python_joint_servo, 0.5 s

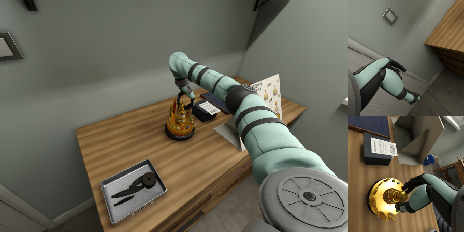R joints 72 60 -54 55 126 -140 -158, 563 -442 178, 27 21 -94, -73 -59 -34, 34, tips 13 16 104, 20 62 105, 5 63 105. L joints 1 128 11 118 123 -51 42, 437 325 339, 0 0 -100, -99 17 0, 46, tips 13 1 104, 13 -80 105, 5 -37 62. Torso joints 274. Base. Head -35 35. Camera 115 -51 592, 61 -47 -63, -57 -82 5
right.servo_j([1.264, 1.040, -0.936, 0.968, 2.203, -2.435, -2.756])
right.gripper.move(0.034)
right.move_thumb(0.013, 0.016, 0.104)
right.move_index(0.020, 0.062, 0.105)
right.move_middle(0.005, 0.063, 0.105)
left.servo_j([0.025, 2.240, 0.199, 2.053, 2.149, -0.888, 0.732])
left.gripper.move(0.046)
left.move_thumb(0.013, 0.001, 0.104)
left.move_index(0.013, -0.080, 0.105)
left.move_middle(0.005, -0.037, 0.062)
torso.move(0.274)
base.move(0.000, 0.000, 0.000)
head.move(-0.612, 0.611)

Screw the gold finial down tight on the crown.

right.servo_j([1.275, 1.039, -0.951, 0.953, 2.234, -2.437, -2.695])
right.gripper.move(0.022)
right.move_thumb(0.013, 0.022, 0.104)
right.move_index(0.020, 0.056, 0.105)
right.move_middle(0.006, 0.055, 0.105)
left.gripper.move(0.047)
